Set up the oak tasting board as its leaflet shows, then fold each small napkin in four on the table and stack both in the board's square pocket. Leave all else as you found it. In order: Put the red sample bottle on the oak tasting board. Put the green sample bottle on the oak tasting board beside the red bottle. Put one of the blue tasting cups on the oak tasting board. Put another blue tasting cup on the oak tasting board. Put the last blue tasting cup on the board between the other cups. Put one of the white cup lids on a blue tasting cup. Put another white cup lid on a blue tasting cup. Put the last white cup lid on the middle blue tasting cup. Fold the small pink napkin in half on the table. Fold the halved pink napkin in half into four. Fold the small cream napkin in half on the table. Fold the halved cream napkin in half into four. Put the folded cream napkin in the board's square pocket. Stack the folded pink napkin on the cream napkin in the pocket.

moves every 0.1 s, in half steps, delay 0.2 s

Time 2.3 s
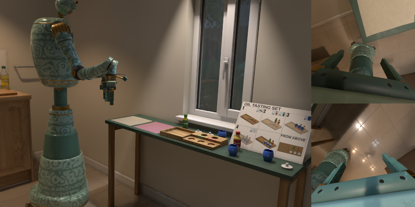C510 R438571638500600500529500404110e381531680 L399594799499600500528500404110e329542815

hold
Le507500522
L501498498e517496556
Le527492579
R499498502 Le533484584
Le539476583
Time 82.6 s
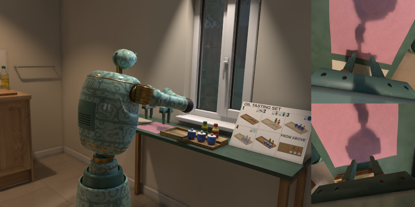C510 R523623738500600500569500572041e551576671 L489623769500600500431500428040e421583785

hold
R500508500 L498508499500498500500
R500520500500498500500e494522499 L497522501
R500536500 L496538500500496500500
R500546500500498500500 L496548498
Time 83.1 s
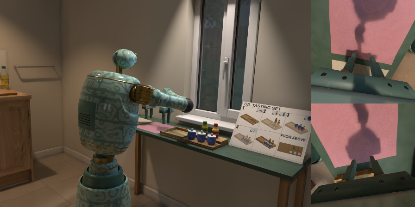C510 R523623738500600500569500573041e551576671 L489623769500600500431500427040e421583785

R500540500500498500500 L496542498500498500500
R500528500 L498530499
R500518500 L498518499
R498512499 L499512497
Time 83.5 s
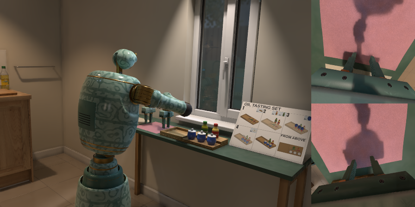C510 R523632739500600500567500574041e549583671 L489633770500600500433500426040e419590782

R498506499
L500502500
L500502500
hold
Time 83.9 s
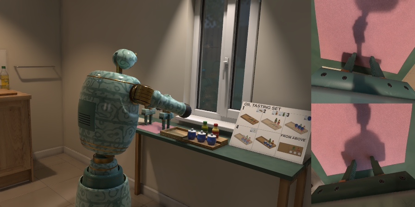C510 R523634739500600500568500574041e549584671 L488635769500600500433500426040e419591782

hold
L500504500
hold
R498506499
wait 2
R498506499499500502496 L500506500501500498496
hold
R499504497499498502496 L500506500500500500496
R501506498497498501496 L500506500500500500496
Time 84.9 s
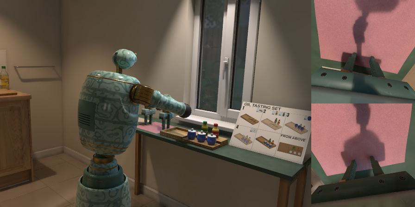C510 R523634739500600501568499574037e549584671 L489635769500600500433500426036e419591782

R500506500498500499496
R500506500500500500496 L500504500501500498496
R499506497499500502500
R499504497499500502496 L499506502500500500496
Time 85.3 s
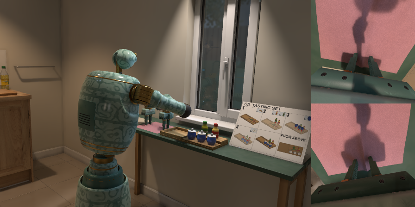C510 R523634739501600500567499574032e549584671 L489635769500600500433500426032e419591782

hold
R500506500498500499496 L499506502502500501496
hold
R501506498499500502496 L500506500501500498496
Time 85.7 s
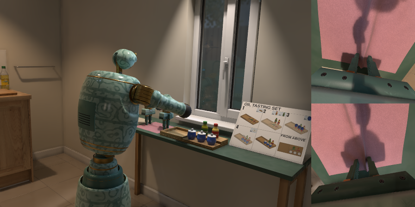C510 R523634739500600501567499574022e549584671 L489635769500600499433499426021e419591782

hold
R499506497500500500496 L499506502500500500496
hold
R500506500497500501496 L499506502502500501496
